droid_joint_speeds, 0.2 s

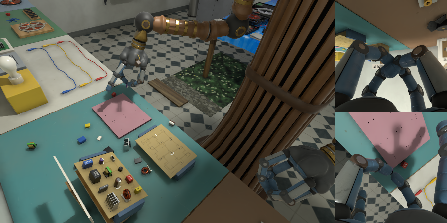R joints -5 -12 27 108 16 -79 46, 495 -400 86, 38 6 -92, 37 -93 9, 5, tips 0 -12 163, 118 0 176, 0 13 163, -116 0 177. L joints -32 -49 23 122 29 -27 -60, 393 274 134, 72 -26 -64, -18 82 -54, 0, tips 0 -3 136, 8 6 153, -2 -5 153, -6 7 153. Torso joints 613. Base. Camera 765 310 652, -42 -57 -70, -84 54 6

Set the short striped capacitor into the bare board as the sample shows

[-0.28, 0.48, -0.12, -0.21, -0.70, -0.89, -0.19, 1.00, 0.000, 0.000, 0.000, 0.000, 0.000, 0.000, 0.000, 0.000, 0.000, 0.000, 0.000, 0.000, 0.00, 0.00, 0.00, 0.00, 0.00, 0.00, 0.00, 1.00, 0.000, 0.000, 0.000, 0.000, 0.000, 0.000, 0.000, 0.000, 0.000, 0.000, 0.000, 0.000, 0.000, 0.000, 0.000, 0.00]
